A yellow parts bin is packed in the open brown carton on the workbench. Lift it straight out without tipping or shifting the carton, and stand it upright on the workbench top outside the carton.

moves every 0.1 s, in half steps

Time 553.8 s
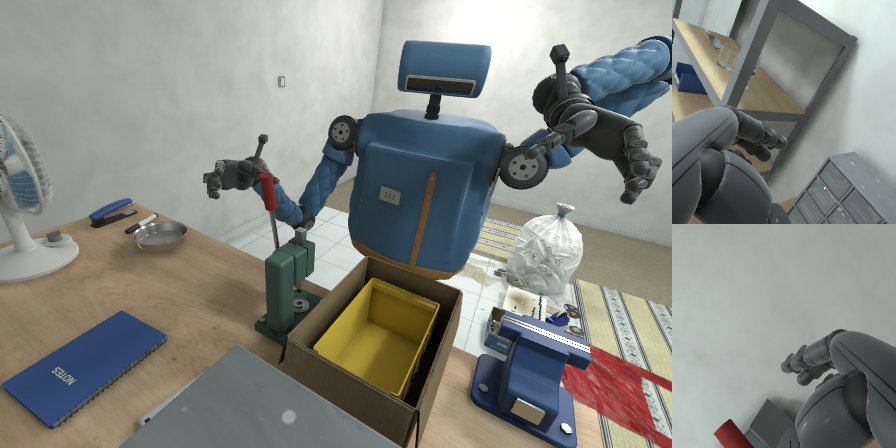C527 R461558400561493421421480441096t517487622i529606624m506607625r482607621e481625495 L586526352434545439432500574096t517513622i529394624m506393625r482393621e670489426

R501498502 L501498502
R506482507502500506500t500506502i499494501m500494500r501494500
R515458510504498514500t500511502i499489501m500488500r501488500
R526438514506496523500t500511501i499489501m500488500r501488500
R533428516508496531500t500512500i499488500m500488500r501489500
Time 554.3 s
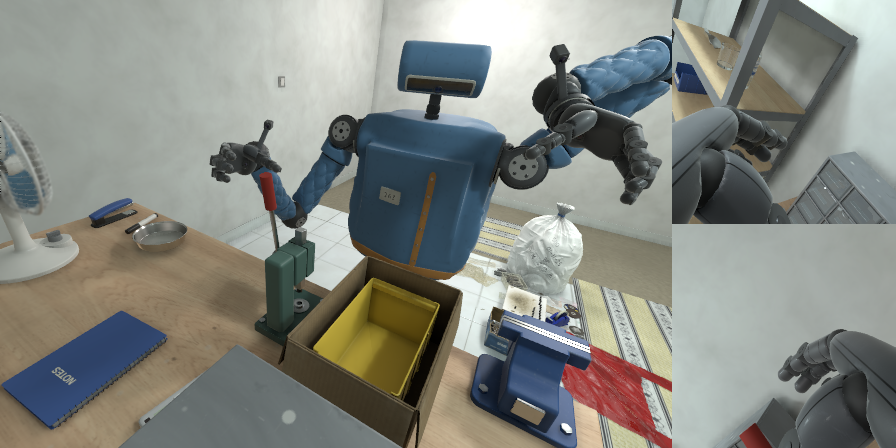C527 R465549402562504422426472439080t517498624i528595625m506596625r483595621e475621493 L586526352434545440432500574096t517513622i529394624m506393625r482393621e670489426

R537430515509496533500t500510500i499488500m500488500r501488500
R539440513509494535500t500511500i499489500m500488500r501488500
R539450508509494535500t500513500i499489500m500488500r501488500
R538458504507492535500t500512500i499488500m500488500r501488500
R537468500507492533500t500510500i499488500m500488500r501488500
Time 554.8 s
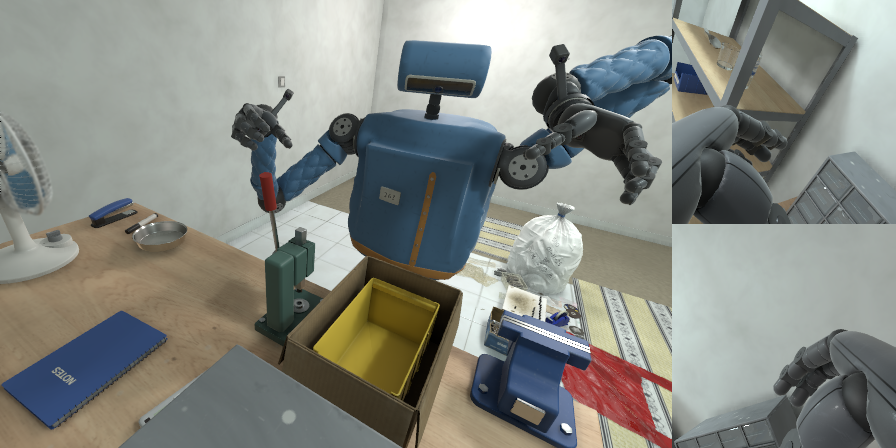C527 R475536404561531427441456432045t517515624i526576625m506577625r485577621e457606488 L586526352434545440432500574096t517513622i529394624m506393625r482393621e670489426

R537476498507492533500t500509500i499488500m500488500r501488500
R539482498505492536500t500509500i499494500m500489500r501490500
R538488496505492536500t500510500i499494500m500495500r500494500
R536494495507492533500t500500499i500498500m500499500r500496500
R535500491507492533500t500507498i499492498m500497499
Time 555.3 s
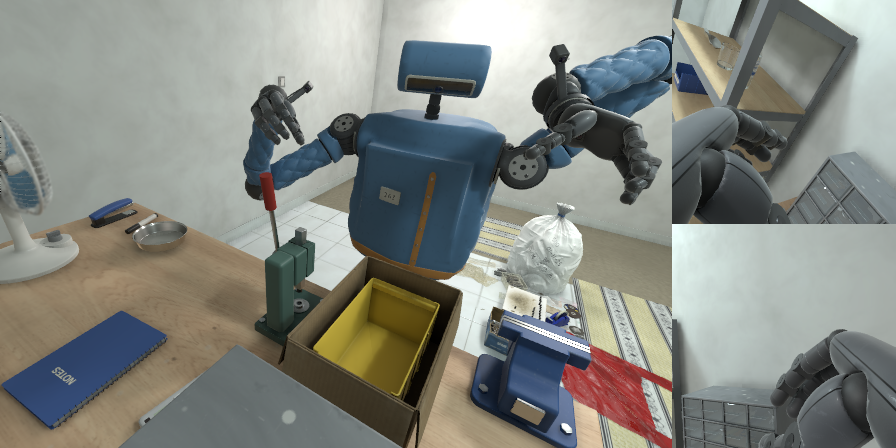C527 R485534402552554434463444426025t517525623i525566625m506567625r486565621e449593483 L586526352434545440432500574096t517513622i529394624m506393625r482393621e670489426

R534506489505492534500t500502500i500498500m500498500
R534510489505492534500t500504499i500497499
R534512487505490534500t501510498i500495499m500497499e497474474
R534516487507490535500t500501500i500501500m500499500e499476471
R533520485507490533500t500502500i500499500
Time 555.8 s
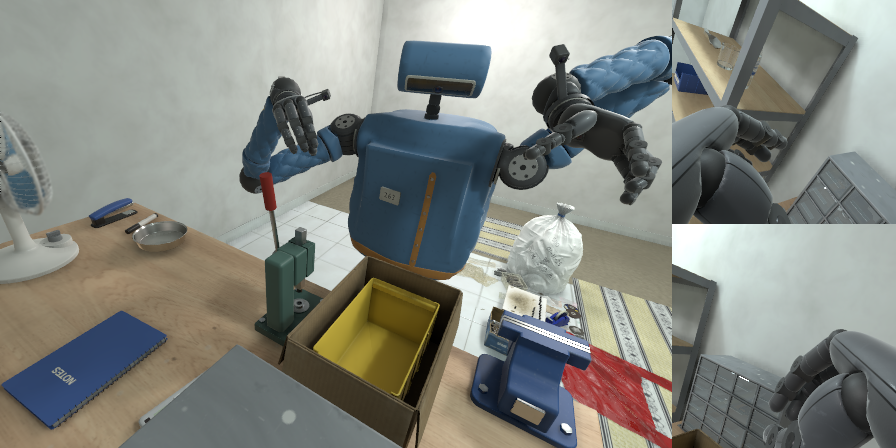C527 R493539399536573442489441420013t517533622i525561624m506563624r486564621e447584477 L586526352434545440432500574096t517513622i529394624m506393625r482393621e670489426

R531522484507490533500t500505499i500498499m500498499
R531526484505490534500t500497501i500502501m500501500
R529528484505490534500
R528530482507488533500
R528532480509488533500
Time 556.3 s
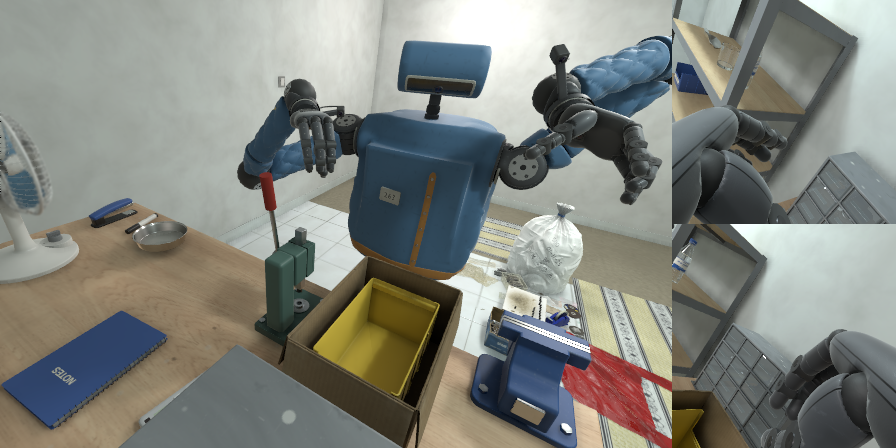C527 R500548393516585449516447417018t517529623i525564625m506564624r486564621e448579470 L586526352434545440432500574096t517513622i529394624m506393625r482393621e670489426

R528536480509488533500i500501500
R526536481507488533500
R526536481507488533500
R526538481508488531500
R523540479510488530500
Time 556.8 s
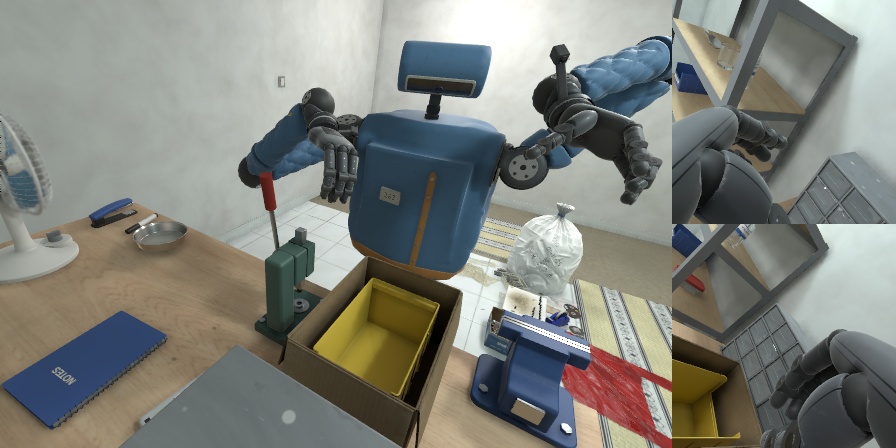C527 R507559387495590457540463416019t517529623i525564625m506564624r486564621e451575463 L586526352434545440432500574096t517513622i529394624m506393625r482393621e670489426

R523542479511486532500
R522542480511486532500
R522540480510486530500 L501496504
R523542479512486530500
R522542480512486530500
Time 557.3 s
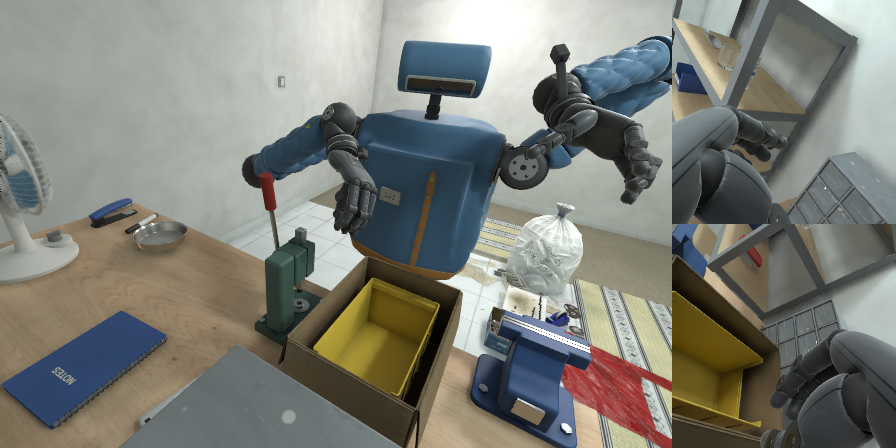C527 R512572381472590465559487420019t517529623i525564625m506564624r486564621e456571455 L586526352434545440432500574096t517513622i529394624m506393625r482393621e670489426

R522542480512486530500
R522542480514486529500
R522542480515484527500
R522542480515484527500
R518536483513486526500
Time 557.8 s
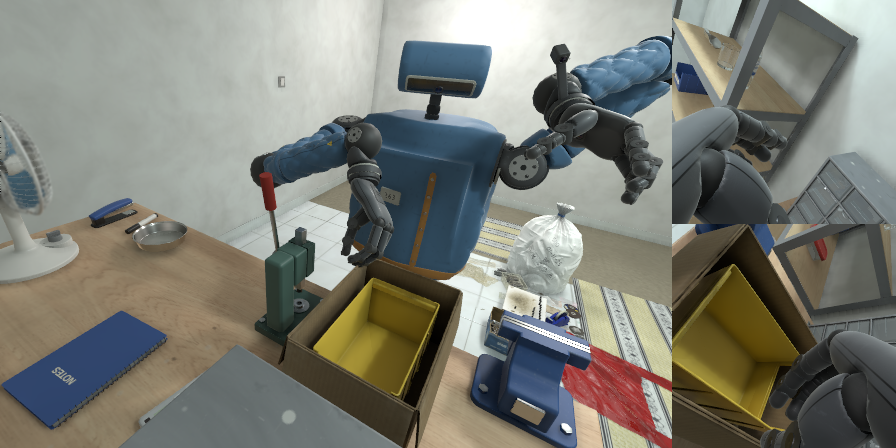C527 R517584375453584472569515430019t517529623i525564625m506564624r486564621e464568446 L586526352434545440432500574096t517513622i529394624m506393625r482393621e670489426

R517530487512488522500
R514524490510490516500
R511516493509492512500
R505508497
R501502502501498502500
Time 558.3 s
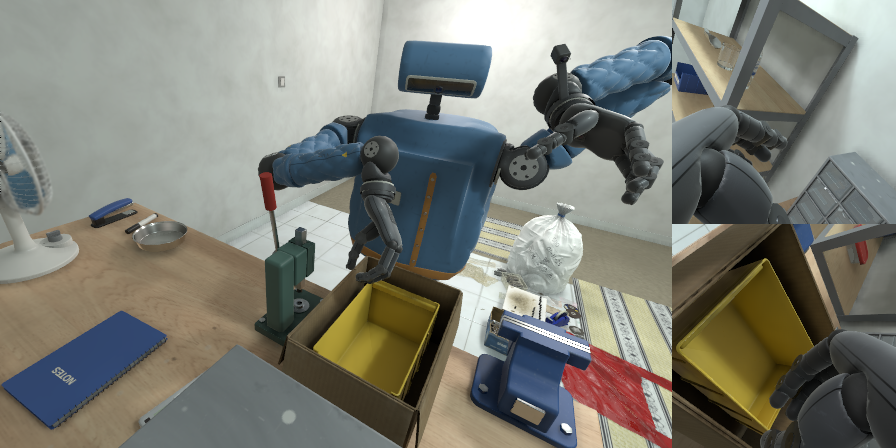C527 R520589372445580475571529436019t517529623i525564625m506564624r486564621e470566441 L586526352434545440432500574096t517513622i529394624m506393625r482393621e670489426

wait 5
R499496504
hold
R499496504
hold
hold
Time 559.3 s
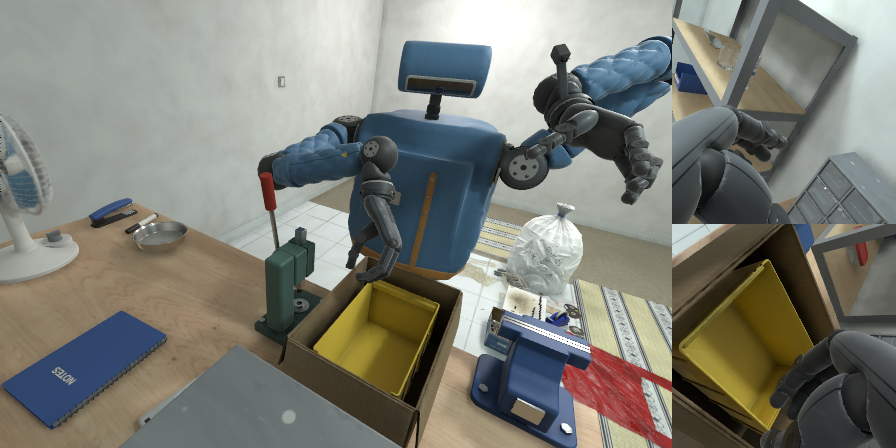C527 R520589372445580475572529437019t517529623i525564625m506564624r486564621e469566441 L586526352434545440432500574096t517513622i529394624m506393625r482393621e670489426

R504516501
R508538498
R506550498
R504552501
R503550503
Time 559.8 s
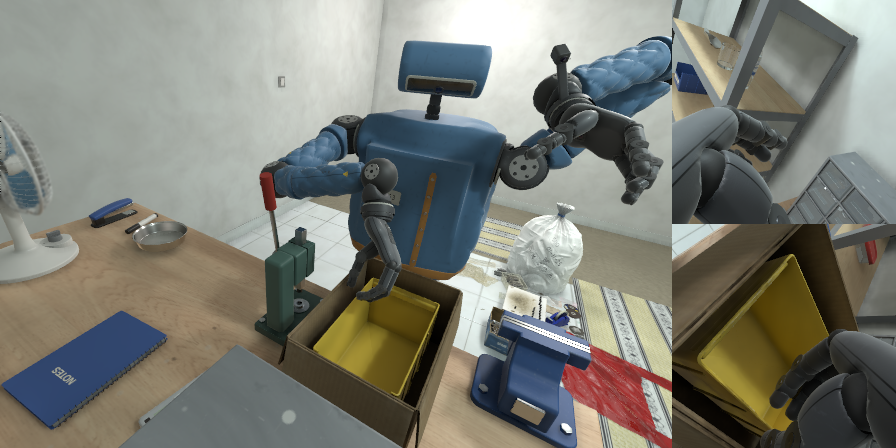C527 R521601372445580475572529437019t517529623i525564625m506564624r486564621e470572442 L586526352434545440432500574096t517513622i529394624m506393625r482393621e670489426

R501544504
R499538502
R499534502
R499528502
R499522502
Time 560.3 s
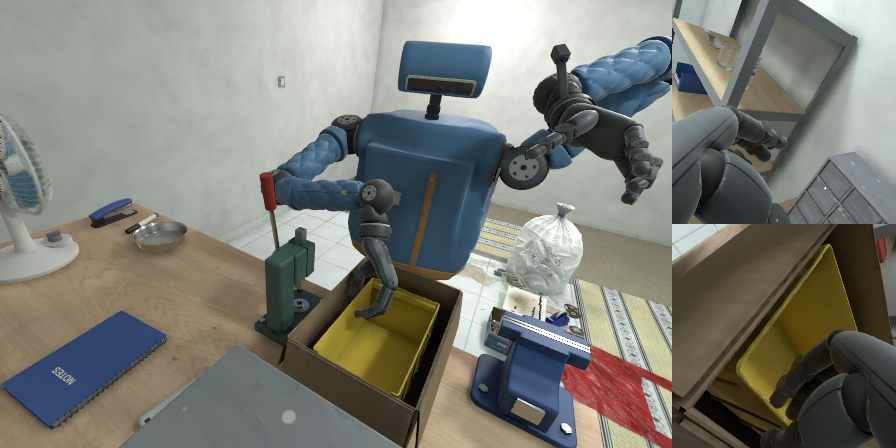C527 R521611372445580475572529437019t517529623i525564625m506564624r486564621e470578444 L586526352434545440432500574096t517513622i529394624m506393625r482393621e670489426

hold
R501502504
hold
hold
R499496502499500498500t500502500i500497500m500498500r500497500
R501496502499498496500t500505500i499494500m500496500r501494500
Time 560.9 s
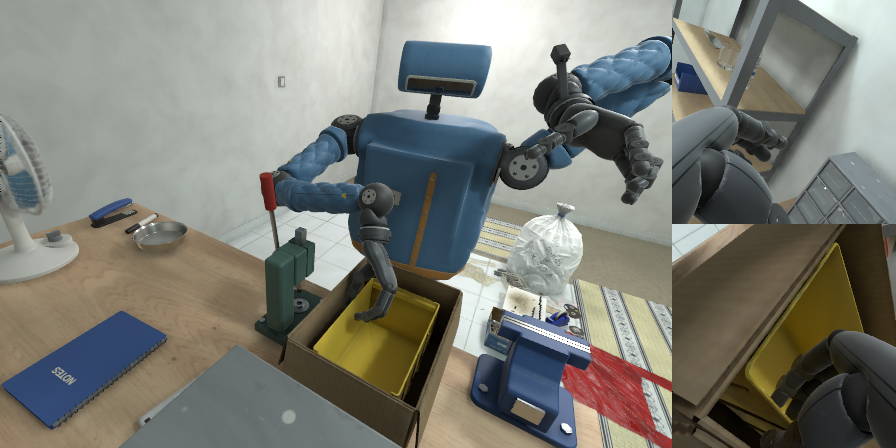C527 R521612372446580475572529436018t517529623i525564625m506564624r486564621e470579444 L586526352434545440432500574096t517513622i529394624m506393625r482393621e670489426

R501496502497498497500m500496500
R501498502497496497500t500504500i499494500m500495500r501494500
R501498502497494495500t500499500i499494500m500495500r501494500
R502496501497494495500i499494500m500495500r501494500
R502496501497494495500i499494499m500495500r500495499
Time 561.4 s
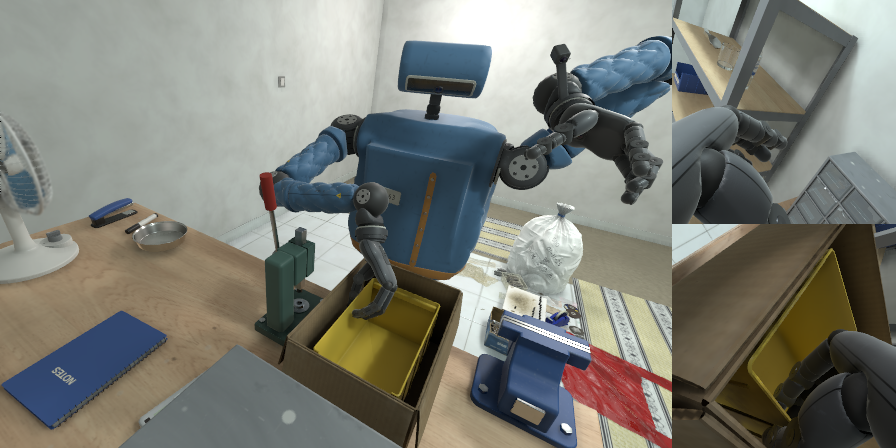C527 R522612371450581470575524439008t517532624i524555625m506557624r487555621e468580446 L586526352434545440432500574096t517513622i529394624m506393625r482393621e670489426

R502496501496492493500m500495500
R502496501496492493500t500503499m500500499r500496500
R502494501497492495500t501512497i500495498m500499499
R502490501497490495500t502521493i499490496m500497498r500497500
R502486501497486495500t502526489i499486493m500494497
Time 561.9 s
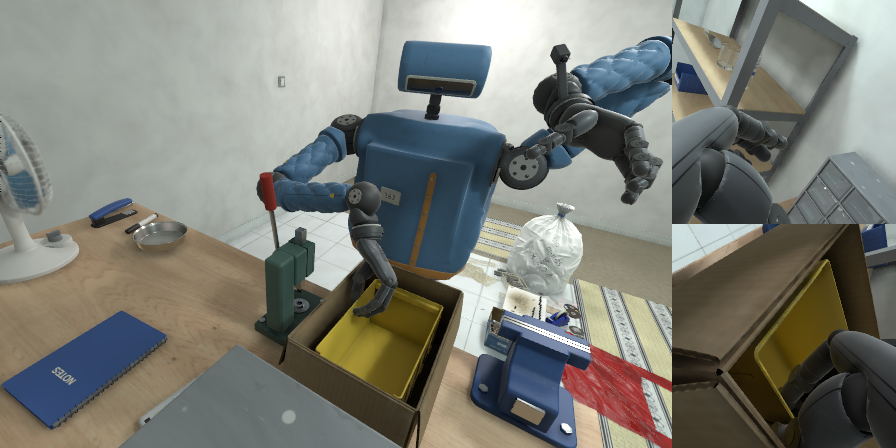C527 R523611371457583464581518445000t518535623i524551624m506553623r487549621e466581448 L586526352434545440432500574096t517513622i529394624m506393625r482393621e670489426

R501482502496484493500t502523491i499485493
R499478502496484491500t502523491i499483492m500496498r500495498
R497476505495482489500t502522491
R497476505494480487500
R495476505492480486500r500494497
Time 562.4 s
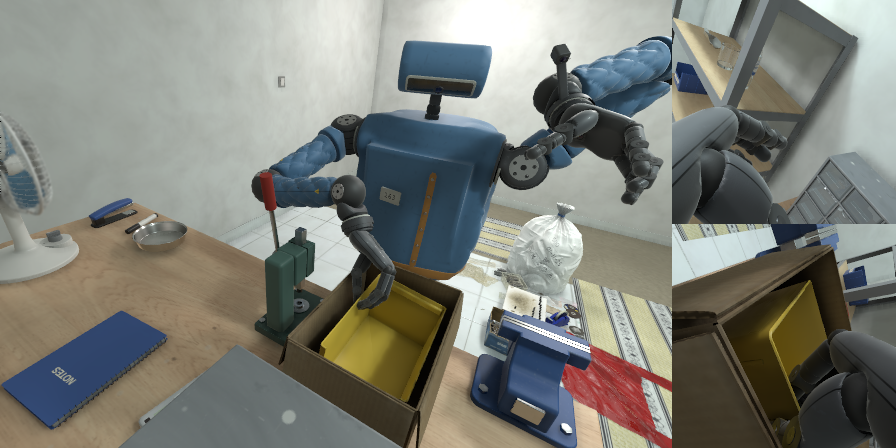C527 R523606371472585454591508459000t517537622i524551624m506551623r487550622e462581452 L586526352434545440432500574096t517513622i529394624m506393625r482393621e670489426

R495474505487478483500
R493464506485482481500
R493452506487490481500
R494434508487496481500e480488518
R494420508487500483500
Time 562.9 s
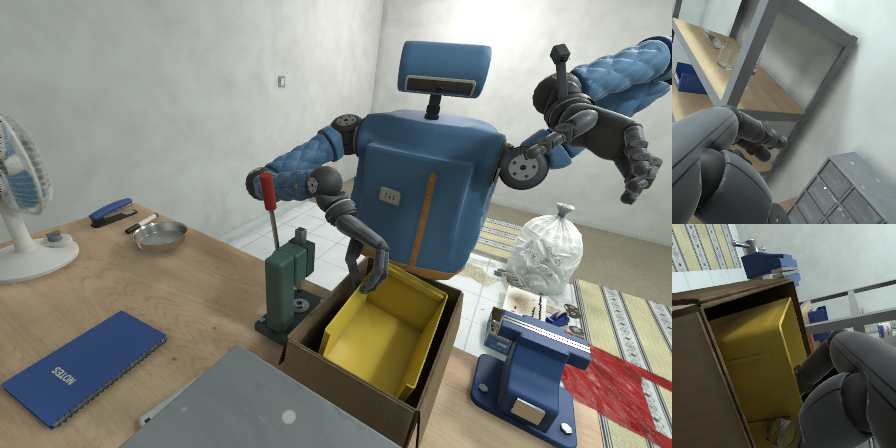C527 R522595371493581442595488471000t517538622i524551624m506552624r487552622e456581459 L586526352434545440432500574096t517513622i529394624m506393625r482393621e670489426

R491408506490502484500t503520492m500494497r501491495
R494406508492500486500
R495410505493500487500
R497418505494500491500
R499432504497500495500
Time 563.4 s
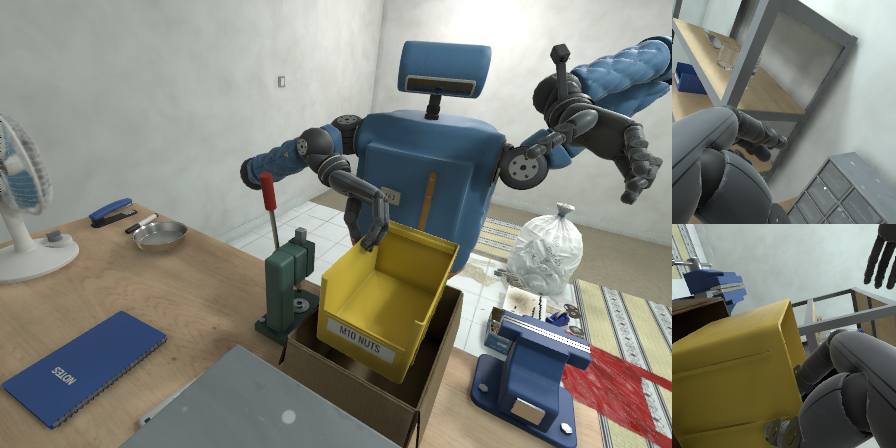C527 R521572372502578437593475472000t517537622i524551624m506552623r487551622e453573459 L586526352434545440432500574096t517513622i529394624m506393625r482393621e670489426

R501448504
R501470502
hold
hold
hold
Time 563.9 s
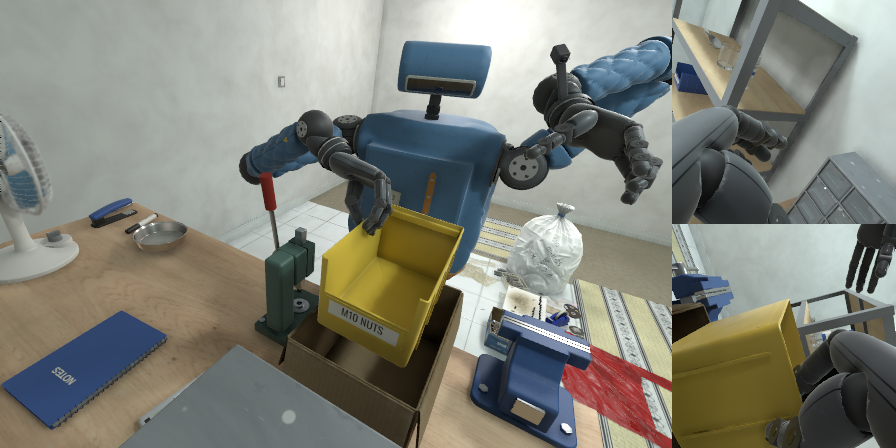C527 R521566372502578437593475472000t517537622i524551624m506552623r487551622e453569457 L586526352434545440432500574096t517513622i529394624m506393625r482393621e670489426

R499468504
R496438507498502499500
R489412513
R478400518
R467396525498502501500
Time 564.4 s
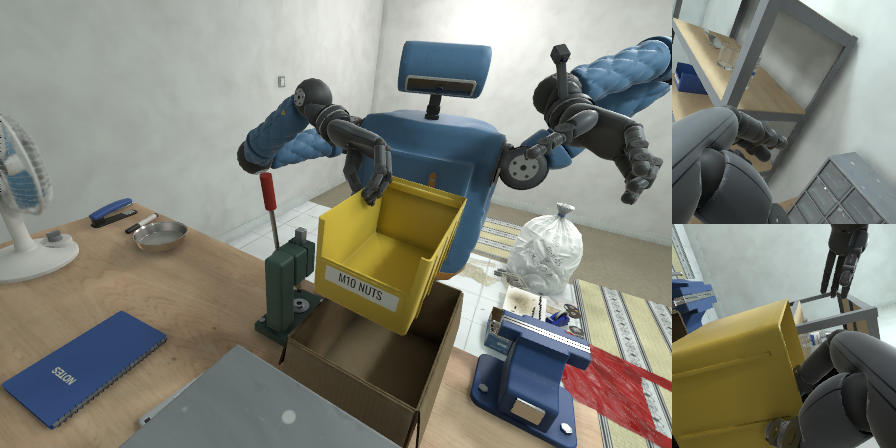C527 R518549374502577437592474471000t517537622i524551624m506552624r487552622e453560455 L586526352434545440432500574096t517513622i529394624m506393625r482393621e670489426

R459400532498504501500
R450406538
R445412542499504498500
R438420546
R434424548498504501500e481456536
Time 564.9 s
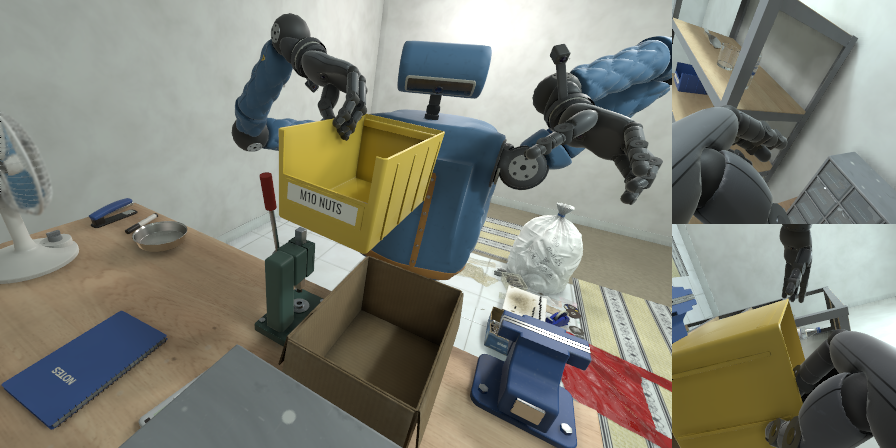C527 R504525383500578437591475468000t517537622i524551624m506552624r487551622e449546460 L586526352434545440432500574096t517513622i529394624m506393625r482393621e670489426

R428432550
R425438553500504500500
R422446556500504500500
R420452556500504500500
R418460557500504500500
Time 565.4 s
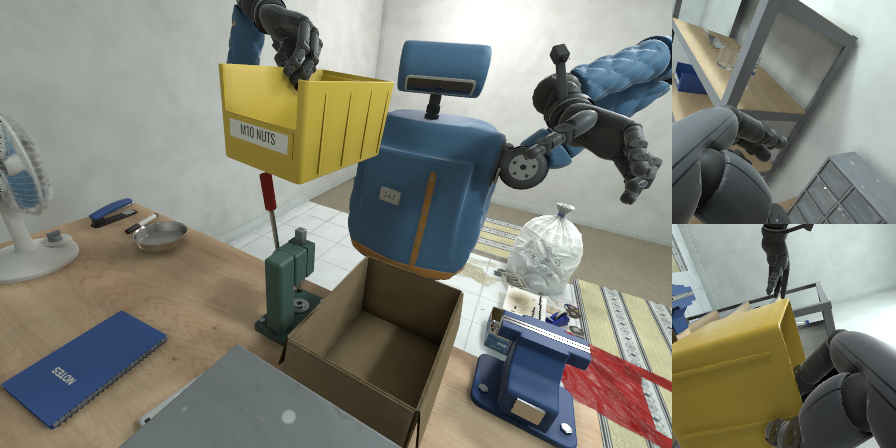C527 R483510397497578437590476465000t517537622i524551624m506552624r487551622e444539472 L586526352434545440432500574096t517513622i529394624m506393625r482393621e670489426

R416468559498504501500
R415478560498504501500
R412488559500504500500
R412502559500506500500e482508550
R413518556e481516555
